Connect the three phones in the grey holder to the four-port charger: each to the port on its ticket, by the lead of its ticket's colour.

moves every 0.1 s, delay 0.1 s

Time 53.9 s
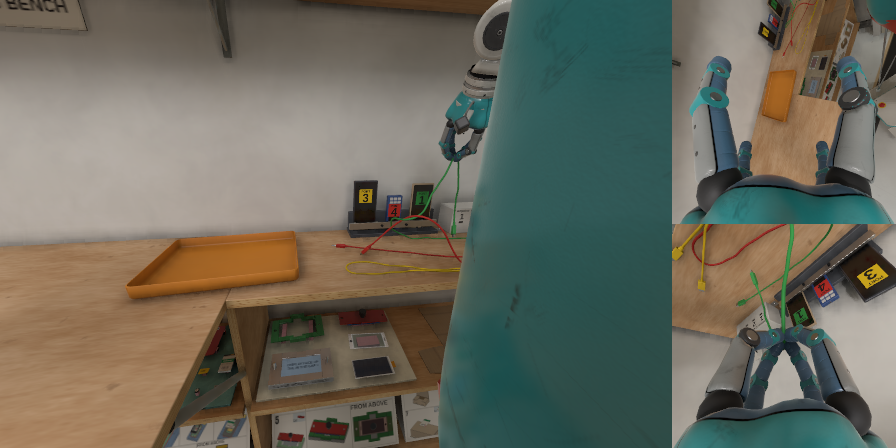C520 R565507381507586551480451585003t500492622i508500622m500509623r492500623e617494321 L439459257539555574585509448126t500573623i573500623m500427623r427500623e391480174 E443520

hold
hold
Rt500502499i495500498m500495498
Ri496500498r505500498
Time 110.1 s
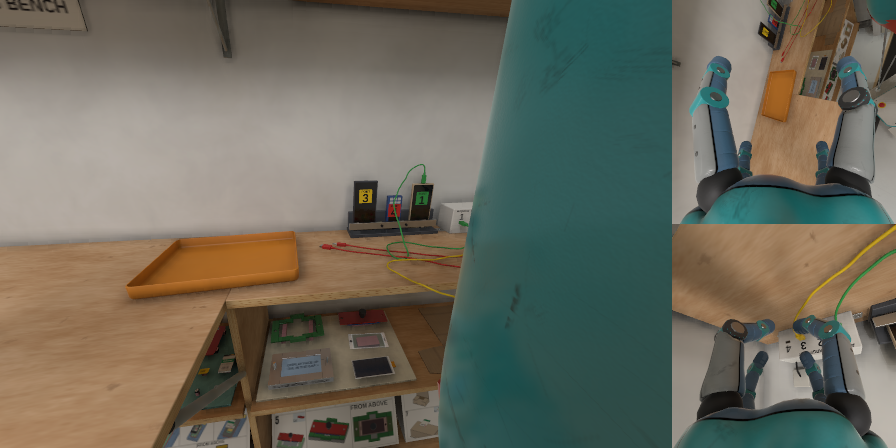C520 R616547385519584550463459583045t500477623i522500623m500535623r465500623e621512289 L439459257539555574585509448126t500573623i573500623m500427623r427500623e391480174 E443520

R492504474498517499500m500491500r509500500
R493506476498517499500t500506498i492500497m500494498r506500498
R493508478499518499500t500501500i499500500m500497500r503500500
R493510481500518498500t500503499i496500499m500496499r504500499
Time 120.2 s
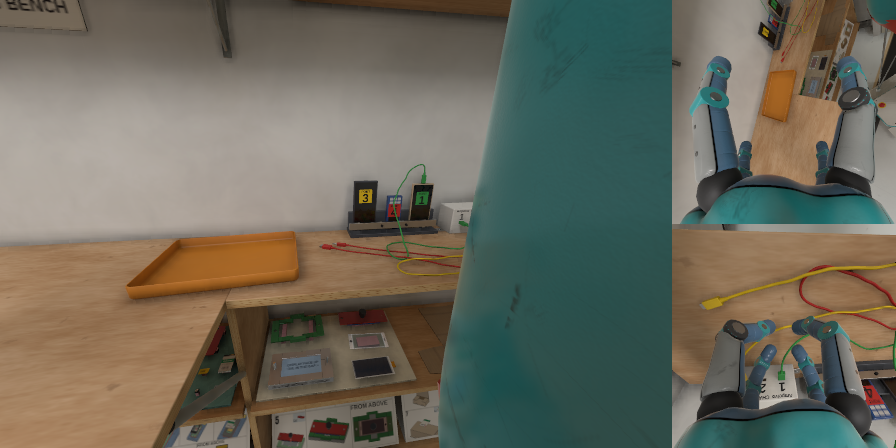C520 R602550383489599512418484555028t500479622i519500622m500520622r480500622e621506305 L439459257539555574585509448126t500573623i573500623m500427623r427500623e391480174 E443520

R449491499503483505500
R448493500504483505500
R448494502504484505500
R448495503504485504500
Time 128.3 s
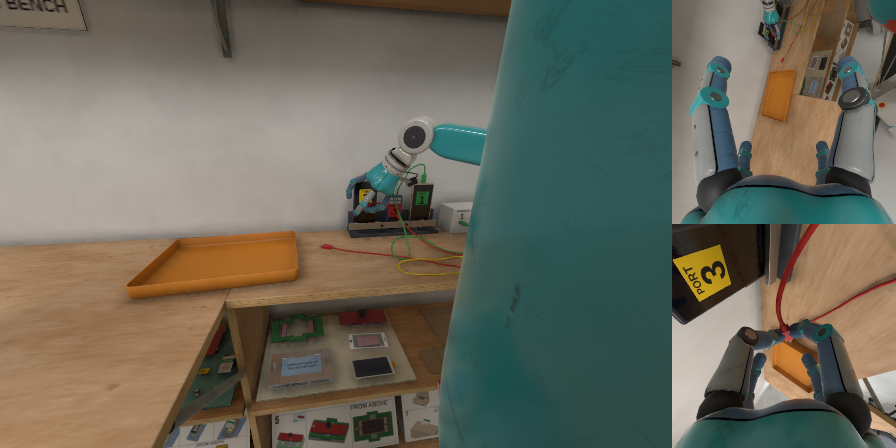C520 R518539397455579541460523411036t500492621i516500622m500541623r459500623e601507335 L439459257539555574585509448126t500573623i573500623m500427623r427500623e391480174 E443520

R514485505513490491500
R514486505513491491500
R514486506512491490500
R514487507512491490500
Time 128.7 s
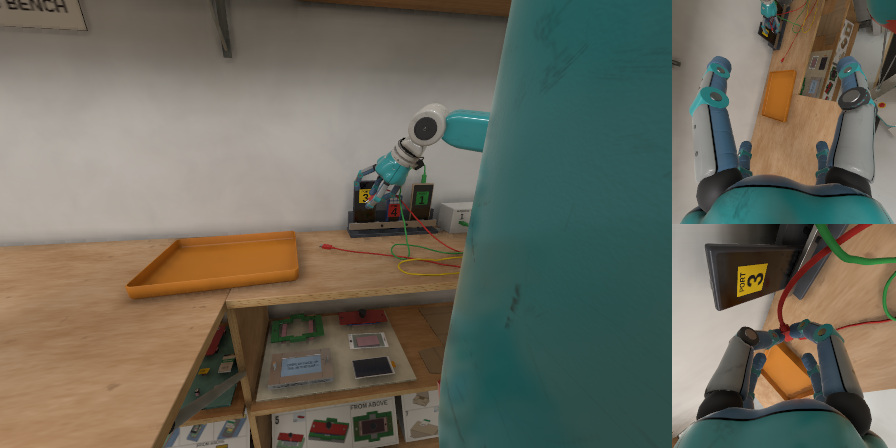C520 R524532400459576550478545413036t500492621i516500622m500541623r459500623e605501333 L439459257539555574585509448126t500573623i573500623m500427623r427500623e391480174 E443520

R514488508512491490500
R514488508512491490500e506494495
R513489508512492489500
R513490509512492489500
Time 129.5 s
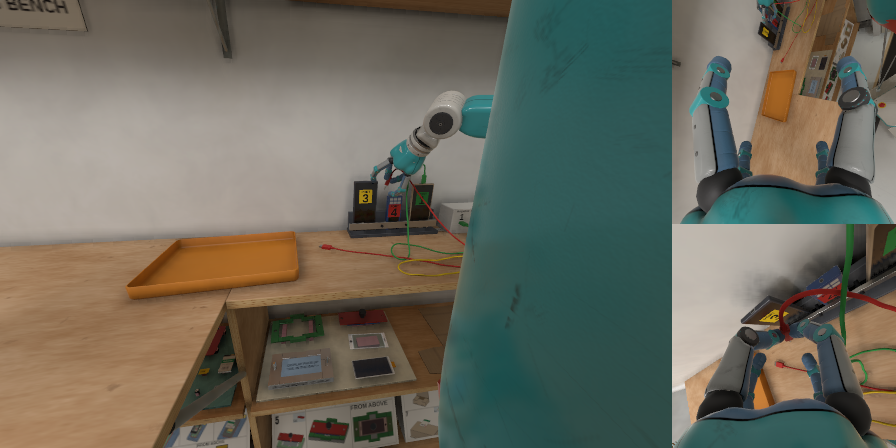C520 R536524408468568566519573434036t500492621i516500622m500541623r459500623e611492330 L439459257539555574585509448126t500573623i573500623m500427623r427500623e391480174 E443520

R511495511510493487500
R510496511510493487500
R509498511510493487500
R508500511510493486500
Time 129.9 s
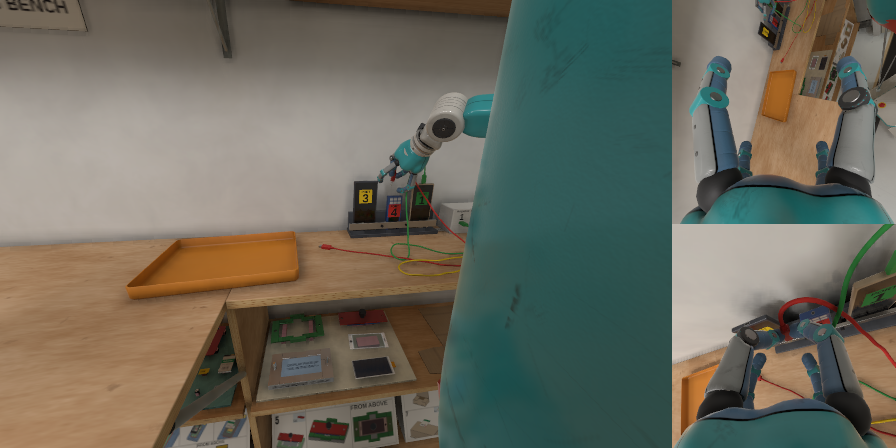C520 R541523413474563573541576449036t500492621i516500622m500541623r459500623e612488330 L439459257539555574585509448126t500573623i573500623m500427623r427500623e391480174 E443520

R508501511510494486500
R506502511509494487500
R505503511507495489500
R505505511505497491500
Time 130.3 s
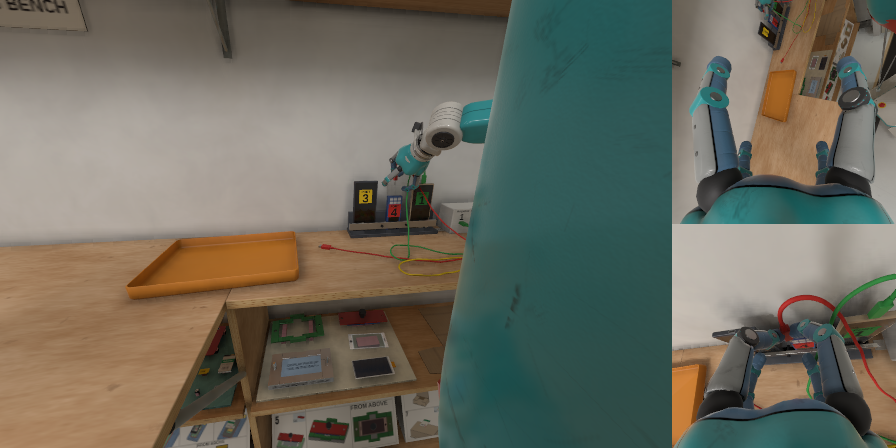C520 R543524419478557579560572465036t500492621i516500622m500541623r459500623e611485331 L439459257539555574585509448126t500573623i573500623m500427623r427500623e391480174 E443520

R504507513503498495500
R502509514e494505506
R502506509
hold
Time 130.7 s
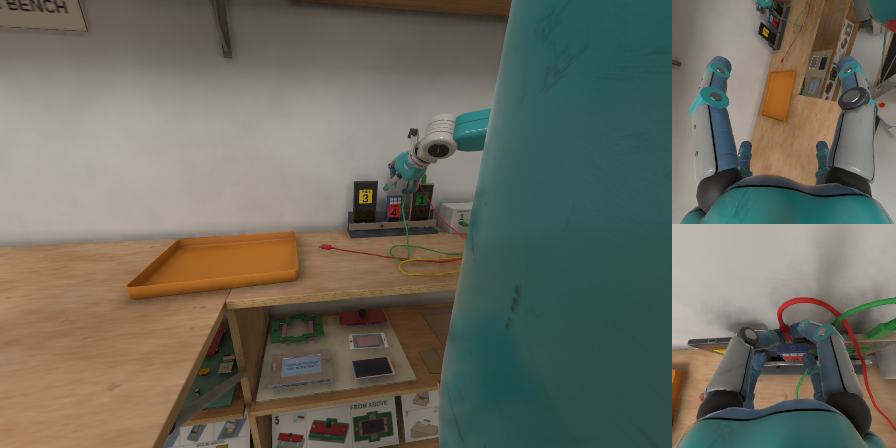C520 R545528424480555581566569469036t500492621i516500622m500541623r459500623e609485333 L439459257539555574585509448126t500573623i573500623m500427623r427500623e392480174 E443520

hold
hold
R501502497500501502500
R501506495500501504500
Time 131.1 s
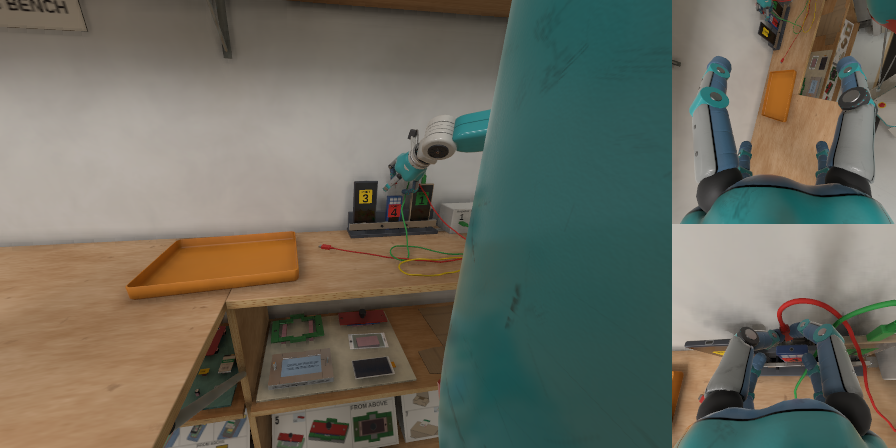C520 R545528425480555581565569469036t500492621i516500622m500541623r459500623e609486334 L439459257539555574585509448126t500573623i573500623m500427623r427500623e392480174 E443520

R501507496501500504500
R501507497501500504500
R501505498
R501504499
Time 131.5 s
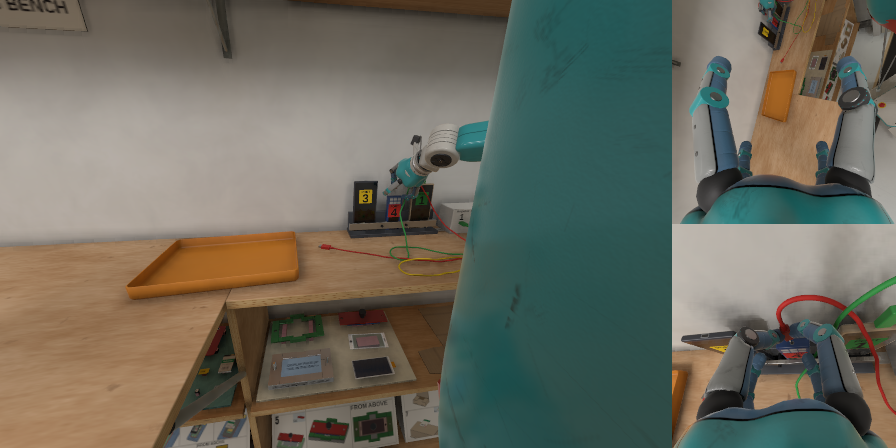C520 R545532423477553581561573469036t500492621i516500622m500541623r459500623e610490331 L439459257539555574585509448126t500573623i573500623m500427623r427500623e391480174 E443520

R501503500
R501502500
R500502500
R500503500
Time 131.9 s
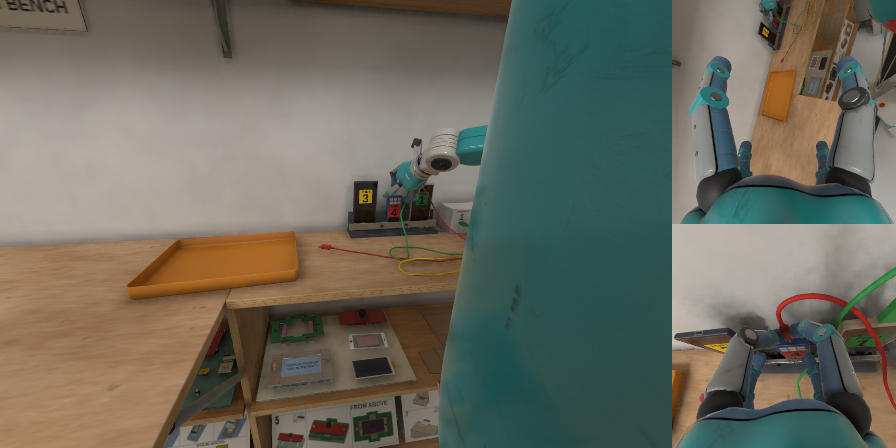C520 R545533423477553581561573469036t500492621i516500622m500541623r459500623e610492331 L439459257539555574585509448126t500573623i573500623m500427623r427500623e391480174 E443520

R501503500
R501504499
R501506499
R501507500
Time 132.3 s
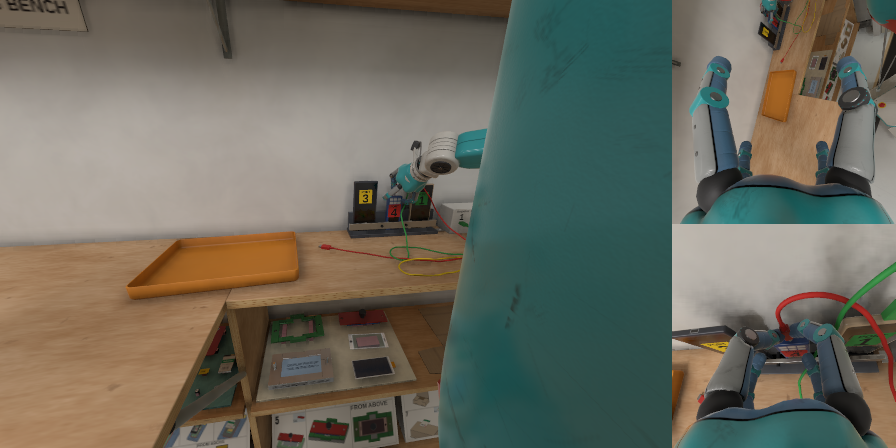C520 R545535423477553582561573469036t500492621i516500622m500541623r459500623e610493331 L439459257539555574585509448126t500573623i573500623m500427623r427500623e391480174 E443520

R501506500
R501507499
R501508500
R501509500
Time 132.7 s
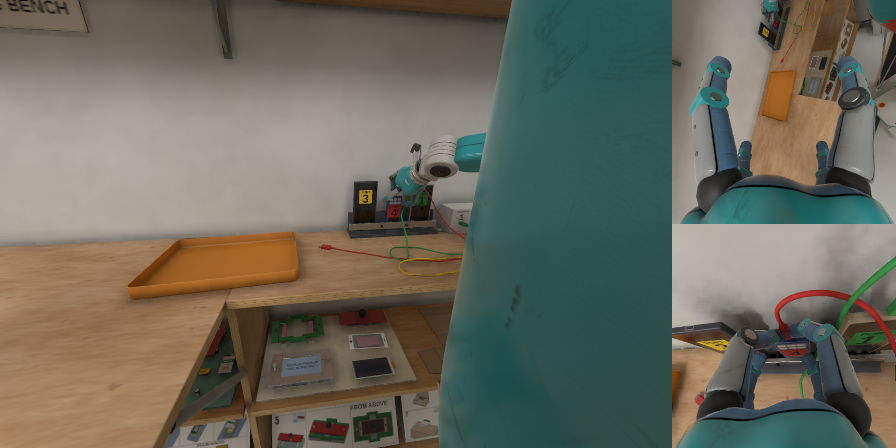C520 R545536423477552582561574470036t500492621i516500622m500541623r459500623e610494331 L439459257539555574585509448126t500573623i573500623m500427623r427500623e391480174 E443520

R501509500
R501507500
hold
hold
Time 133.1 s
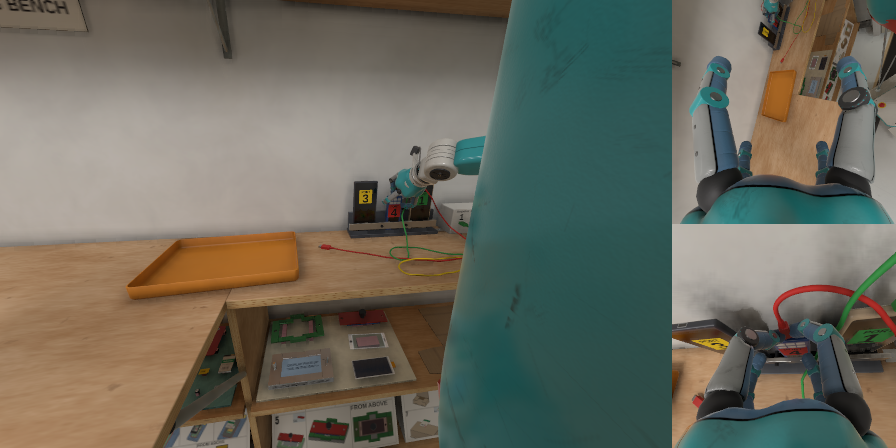C520 R545538423477553582561573470035t500493620i516500622m500541623r459500623e609495331 L439459257539555574585509448126t500573623i573500623m500427623r427500623e391480174 E443520

R501504500
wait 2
R501505500
R501506500
R501506500
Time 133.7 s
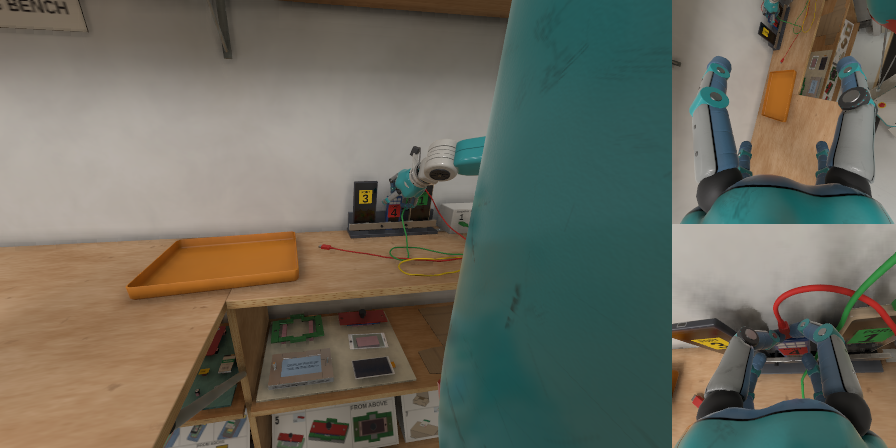C520 R545538423477553582561573470035t500493620i516500622m500541623r459500623e609495331 L439459257539555574585509448126t500573623i573500623m500427623r427500623e391480174 E443520

R501506500
hold
hold
R501501500
R501497500
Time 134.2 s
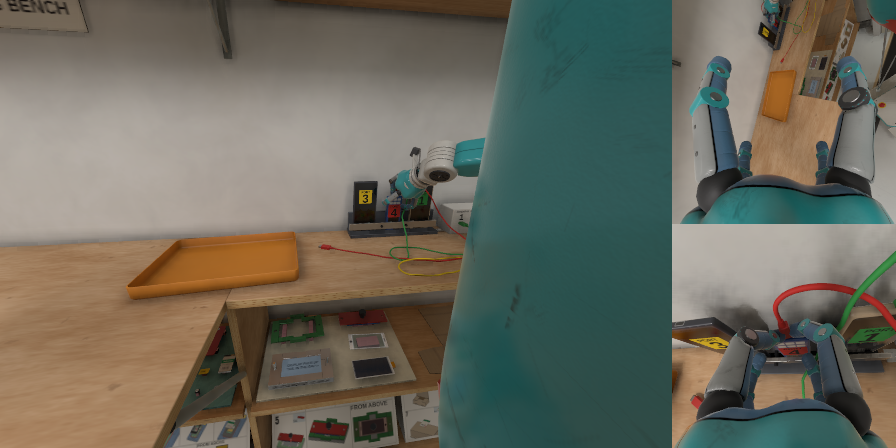C520 R545538423477552582561574470035t500493620i516500622m500541623r459500623e609496331 L439459257539555574585509448126t500573623i573500623m500427623r427500623e391480174 E443520

R501496500
R501495500e500500500
R501495500
R500495500500500500500
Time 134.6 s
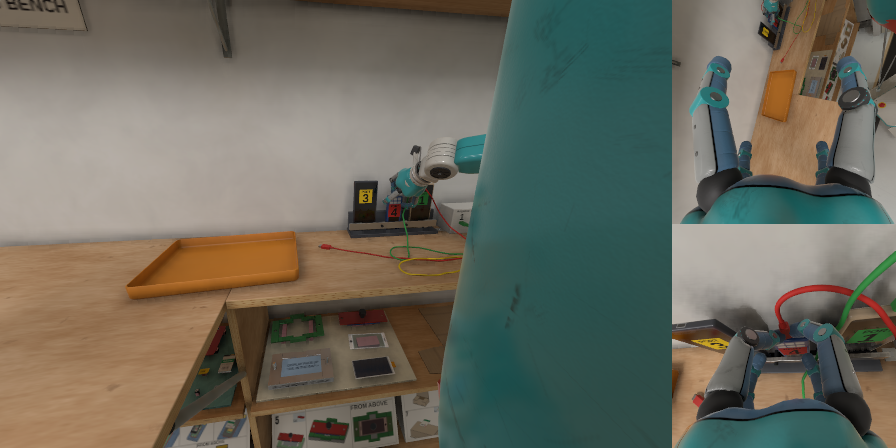C520 R545537423477554581561573469035t500493620i516500623m500541623r459500623e610494331 L439459257539555574585509448126t500573623i573500623m500427623r427500623e392480173 E443520

hold
hold
Rt500495499i500500498
Ri504500500
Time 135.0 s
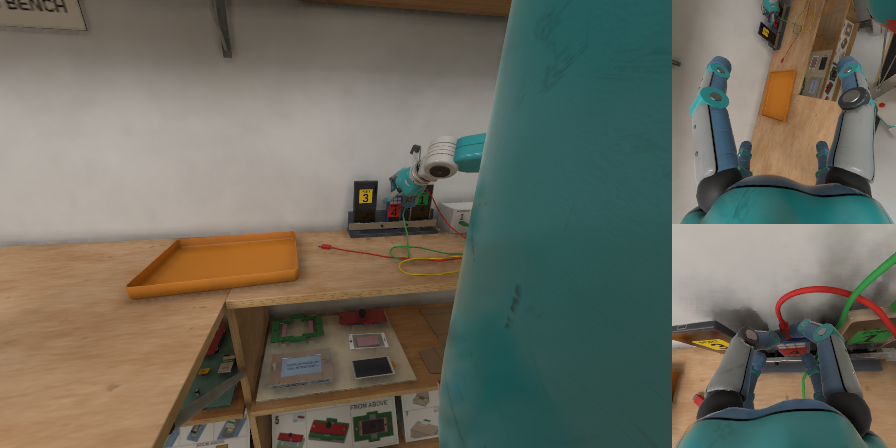C520 R545537423477554581561573468035t500493620i516500623m500541623r459500623e610494331 L439459257539555574585509448126t500573623i573500623m500427623r427500623e392480173 E443520

Rt500494499
Rt500494499i504500499
Rt500494499i504500499
Rt500491502i504500500
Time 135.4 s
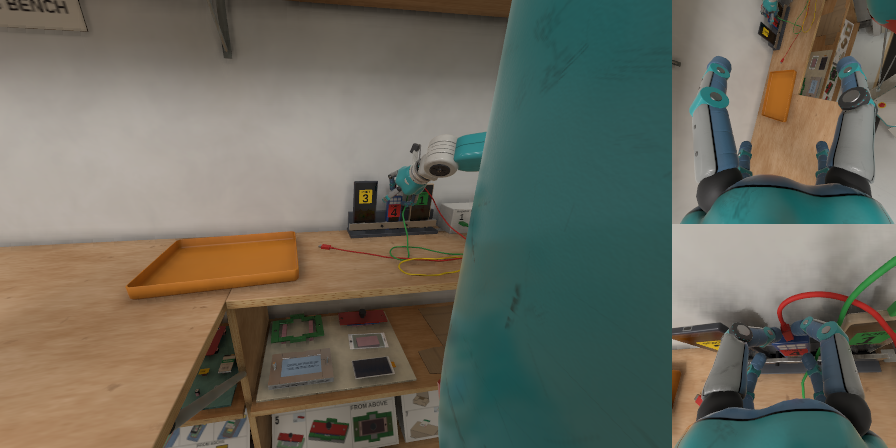C520 R545536423477554581561573469041t500487619i520500622m500541623r459500623e610494331 L439459257539555574585509448126t500573623i573500623m500427623r427500623e391480174 E443520

R501500499t500492504i502500501
Rt500493504
Ri500500501
hold
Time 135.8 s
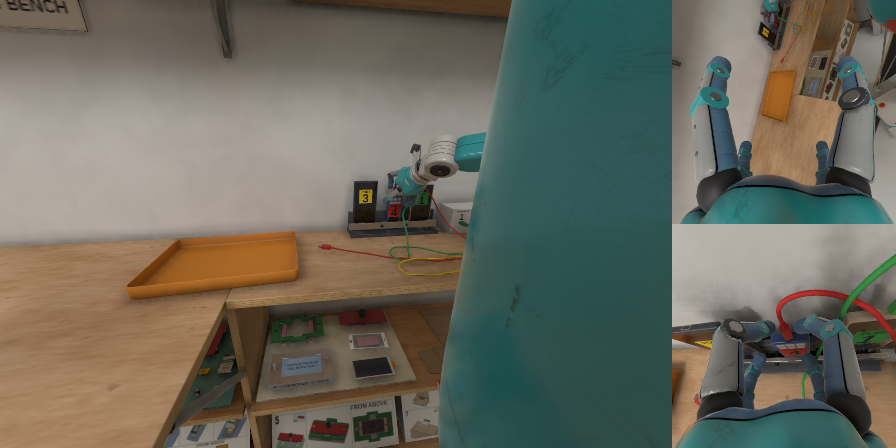C520 R545537423477554581561573469051t500477622i523500623m500541623r459500623e610494331 L439459257539555574585509448126t500573623i573500623m500427623r427500623e391480174 E443520

hold
R502496488t500502500i499500500m500492500r508500500
R503493476500501501500m500488500r512500500
R507492469498504504500m500488500r512500500
R511492468495508508500m500488500r513500500
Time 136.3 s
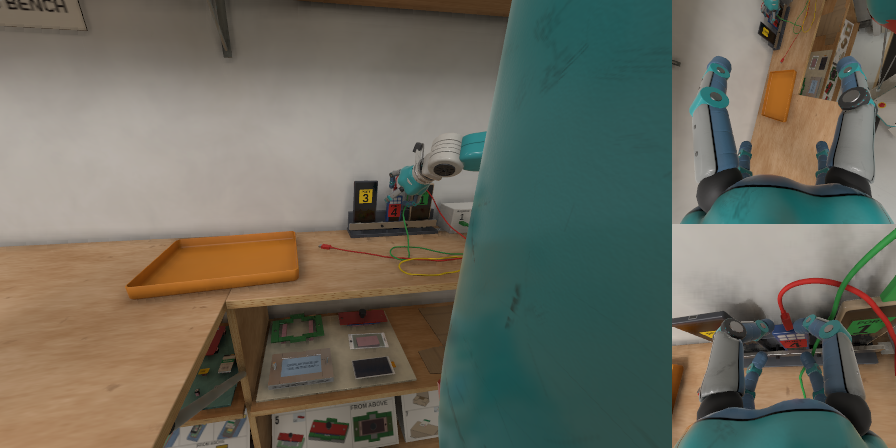C520 R546535418477554581560573468045t500477623i523500623m500536623r464500623e612494327 L439459257539555574585509448126t500573623i573500623m500427623r427500623e392480174 E443520

R513494473492514513500t500502500i495500499m500497499r504500499
R513496478490520518500t500509497i485500495m500489496r511500496e505520482
R515497481490523520500t500499500i499500500m500497499r503500499e502524483
R517497482490524520500t500504499i495500498m500491498r509500498e501523483
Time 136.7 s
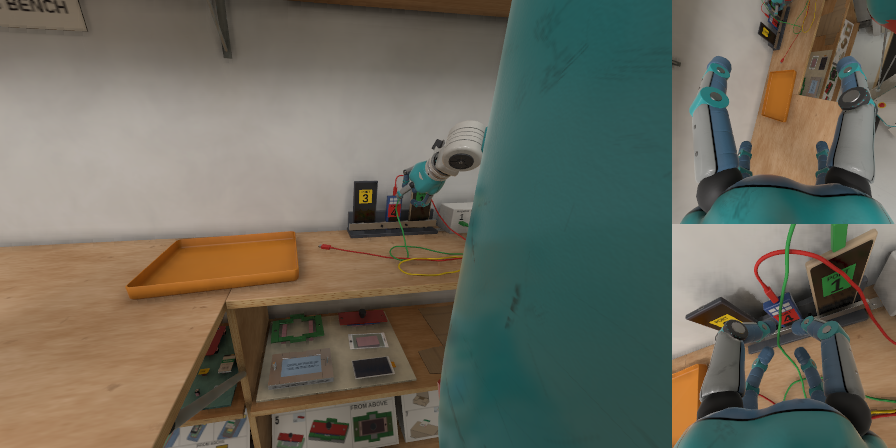C520 R551533406483559579537578450032t500480622i518500622m500526622r475500622e617499318 L439459257539555574585509448126t500573623i573500623m500427623r427500623e391480174 E443520

R518498483491524520500t500495502i508500502m500499502r500500502e500520484
R519499484492525519500i506500502e499519485
R521500485492525519500e497520485
R522500486493526519500e497520485
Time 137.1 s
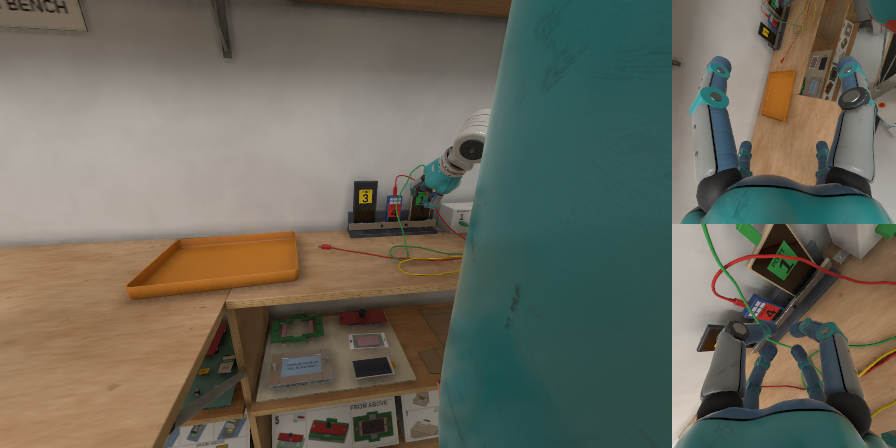C520 R559533398493566575491574434028t500480623i519500622m500521622r479500623e617508311 L439459257539555574585509448126t500573623i573500623m500427623r427500623e391480174 E443520

R523501486494526518500e495519486
R524501488494526517500e494519487
R525502489495527517500
R526503490496528516500
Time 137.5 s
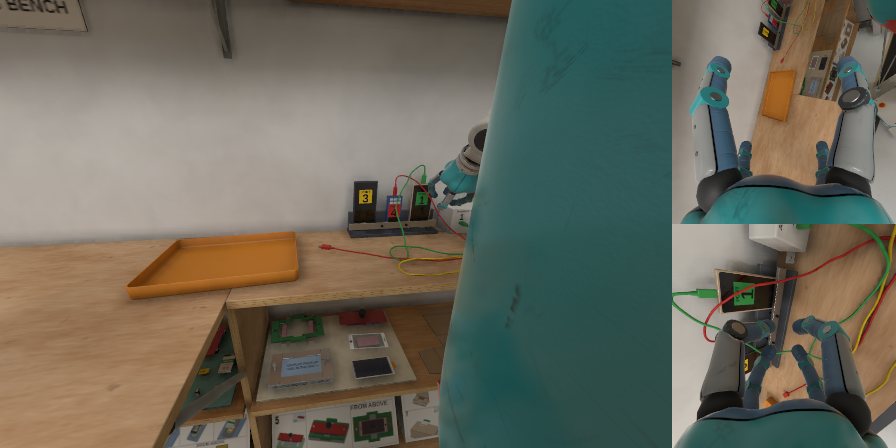C520 R569534392502573569446558440030t500478623i522500623m500522623r478500623e615517305 L439459257539555574585509448126t500573623i573500623m500427623r427500623e391480174 E443520

R527503491497528515500
R527503491498529515500
R527504492499529515500
R527505493499529514500e488517496
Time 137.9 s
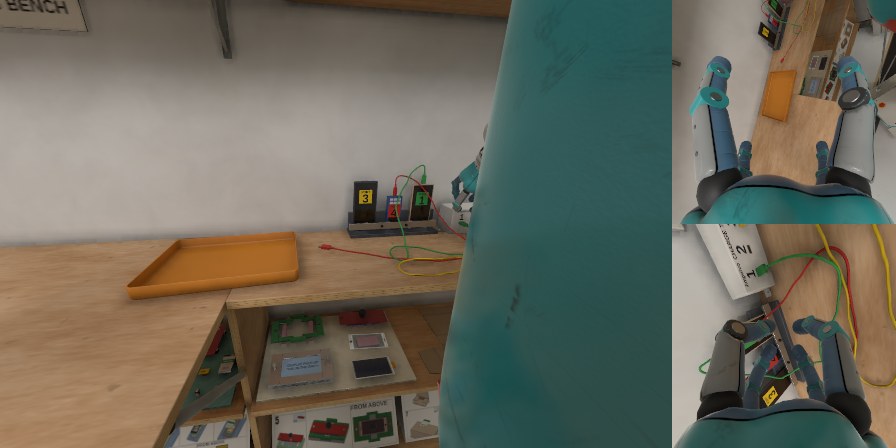C520 R581536388512578562413538469030t500478623i522500623m500522623r478500623e612524300 L439459257539555574585509448126t500573623i573500623m500427623r427500623e391480174 E443520

R528505494499529513500e487517498
R527505495501530512500
R527506496502530512500
R527507497502530511500
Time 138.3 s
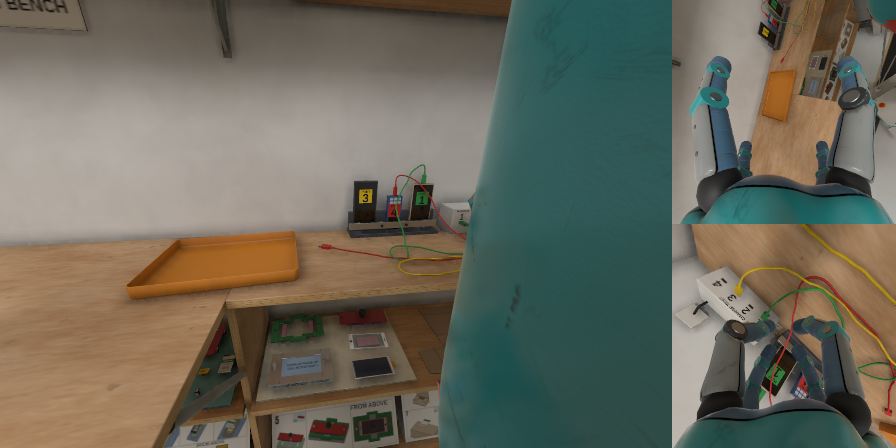C520 R593538385522582554402519511030t500478623i522500623m500522623r478500623e606531299 L439459257539555574585509448126t500573623i573500623m500427623r427500623e391480174 E443520

R526507498502531510500
R525507498503531510500
R525507498505531509500
R524508498505531508500
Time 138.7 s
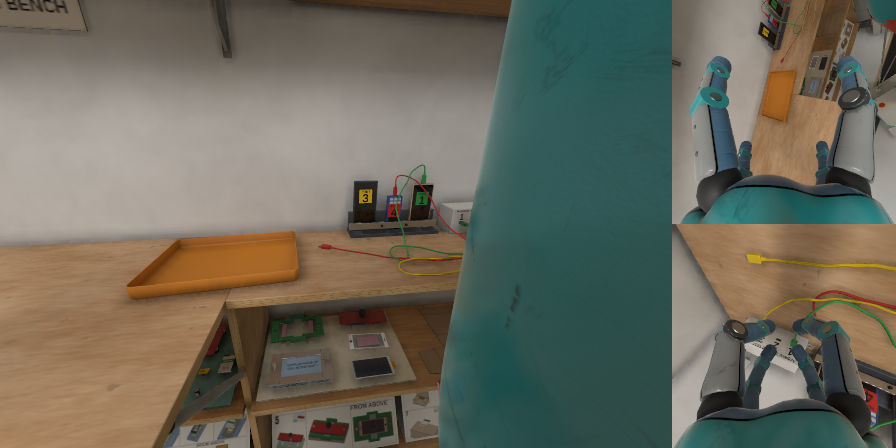C520 R605542384531584544417501555030t500478623i522500623m500522623r478500623e601535300 L439459257539555574585509448126t500573623i573500623m500427623r427500623e391480174 E443520

R523508499506530508500e483510509
R522509500507530507500
R520509500507531506500
R519509500507531505500
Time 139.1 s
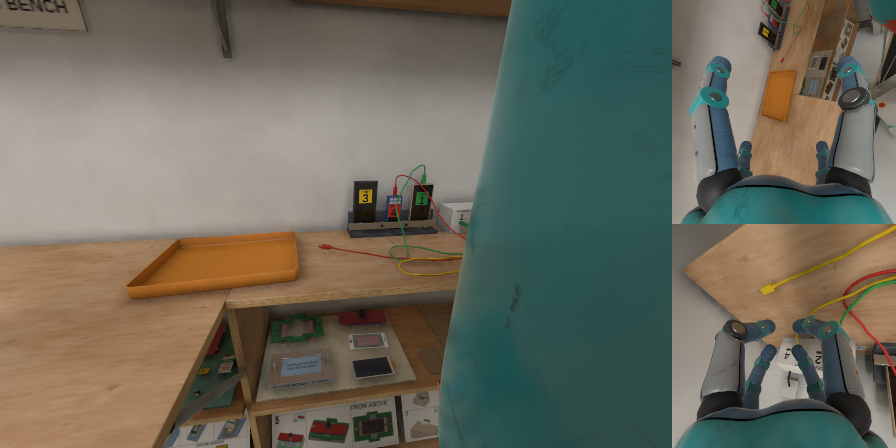C520 R616546383539585535452486586030t500478623i522500623m500522623r478500623e594540304 L439459257539555574585509448126t500573623i573500623m500427623r427500623e391480174 E443520

R518509501508531504500
R517509501509531503500
R514509501509530503500
R512510501509529502500
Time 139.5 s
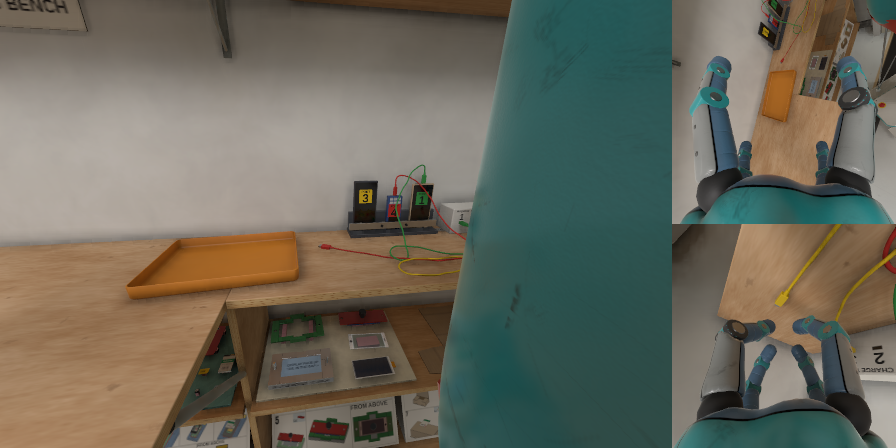C520 R624550384547585525498473596030t500478623i522500623m500522623r478500623e587542309 L439459257539555574585509448126t500573623i573500623m500427623r427500623e391480174 E443520

R510509500509526501500
R508508500507521500500
R507512500504511500500
R506514500502503500500
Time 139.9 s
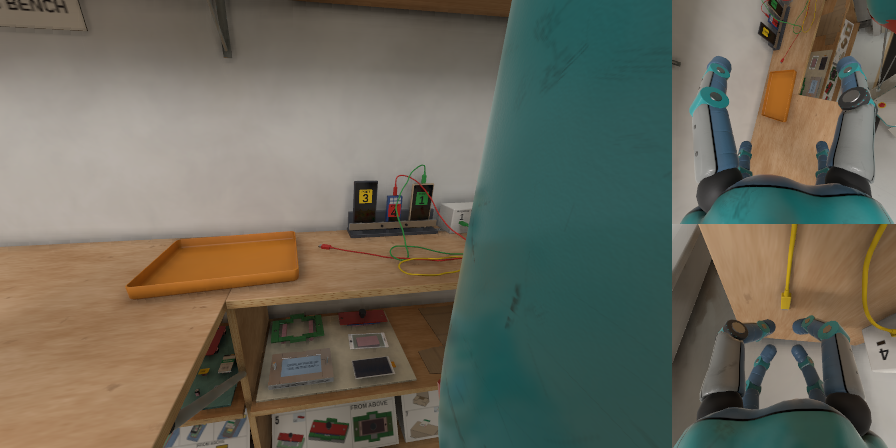C520 R628555384553583515535462585030t500478623i522500623m500522623r478500623e581543314 L439459257539555574585509448126t500573623i573500623m500427623r427500623e392480174 E443520

R504509500
R501502500500500500500
hold
R500499500
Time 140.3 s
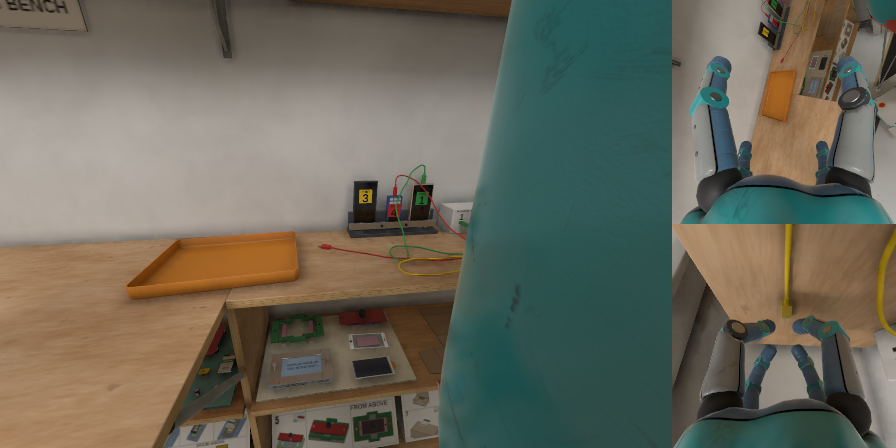C520 R630559384554583515538461584030t500478623i522500623m500522623r478500623e581544313 L439459257539555574585509448126t500573623i573500623m500427623r427500623e391480174 E443520

R501500500
R501503501
R501507501500499500500
R501510502
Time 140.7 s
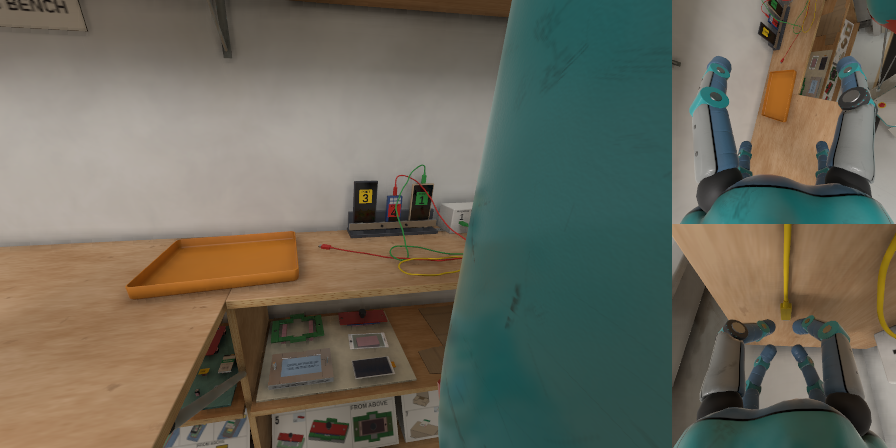C520 R630560384554583515538461584030t500478623i522500623m500522623r478500623e580544313 L439459257539555574585509448126t500573623i573500623m500427623r427500623e391480174 E443520

R501510501
R501508501
R501506500
hold
